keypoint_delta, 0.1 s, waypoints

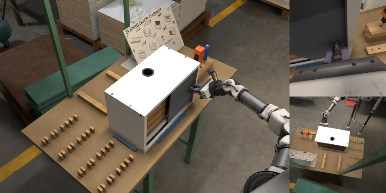R 242 978 984, -64 56 53, 64 0 77, 21. Base. Camera 1114, 0 72 69, 100 -1 0

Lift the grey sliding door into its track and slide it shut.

R497500500498500498507500506 B500500500
